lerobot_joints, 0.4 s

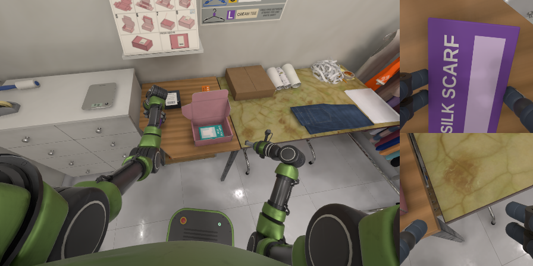R joints 19 -10 124 48 -87 70, 515 -259 851, 64 -5 -77, -8 -100 0, 80, tips 0 -49 145, 12 47 147, -12 48 147. L joints 4 32 69 -38 -90 -107, 666 333 798, 0 -1 -100, 15 99 -1, 70, tips 0 44 145, 12 -43 146, -12 -43 147. Torso joints 550. Base. Camera 104 7 1542, 54 5 -84, 9 -100 0
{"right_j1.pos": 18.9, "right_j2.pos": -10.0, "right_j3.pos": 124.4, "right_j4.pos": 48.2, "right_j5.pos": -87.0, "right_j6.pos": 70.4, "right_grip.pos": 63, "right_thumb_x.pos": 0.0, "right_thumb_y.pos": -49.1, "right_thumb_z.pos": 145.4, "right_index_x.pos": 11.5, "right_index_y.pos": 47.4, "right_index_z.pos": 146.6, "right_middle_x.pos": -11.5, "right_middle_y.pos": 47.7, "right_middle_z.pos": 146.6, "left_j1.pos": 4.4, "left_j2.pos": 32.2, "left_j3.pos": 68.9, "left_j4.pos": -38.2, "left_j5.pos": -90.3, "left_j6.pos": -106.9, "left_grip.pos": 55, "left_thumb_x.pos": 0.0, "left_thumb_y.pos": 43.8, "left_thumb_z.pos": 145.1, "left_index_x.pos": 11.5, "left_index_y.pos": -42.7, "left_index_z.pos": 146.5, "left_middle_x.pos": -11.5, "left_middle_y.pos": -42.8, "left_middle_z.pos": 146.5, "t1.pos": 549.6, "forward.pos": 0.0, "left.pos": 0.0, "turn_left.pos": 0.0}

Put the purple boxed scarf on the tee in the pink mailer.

{"right_j1.pos": 18.9, "right_j2.pos": -10.0, "right_j3.pos": 124.3, "right_j4.pos": 48.2, "right_j5.pos": -86.9, "right_j6.pos": 70.4, "right_grip.pos": 64, "right_thumb_x.pos": 0.0, "right_thumb_y.pos": -50.0, "right_thumb_z.pos": 145.5, "right_index_x.pos": 11.5, "right_index_y.pos": 47.7, "right_index_z.pos": 146.6, "right_middle_x.pos": -11.5, "right_middle_y.pos": 47.7, "right_middle_z.pos": 146.4, "left_j1.pos": -0.2, "left_j2.pos": 21.2, "left_j3.pos": 89.1, "left_j4.pos": -33.9, "left_j5.pos": -88.7, "left_j6.pos": -124.4, "left_grip.pos": 44, "left_thumb_x.pos": 0.0, "left_thumb_y.pos": 25.8, "left_thumb_z.pos": 143.1, "left_index_x.pos": 11.5, "left_index_y.pos": -28.1, "left_index_z.pos": 145.4, "left_middle_x.pos": -11.5, "left_middle_y.pos": -28.1, "left_middle_z.pos": 145.4, "t1.pos": 549.7, "forward.pos": 0.0, "left.pos": 0.1, "turn_left.pos": 0.0}
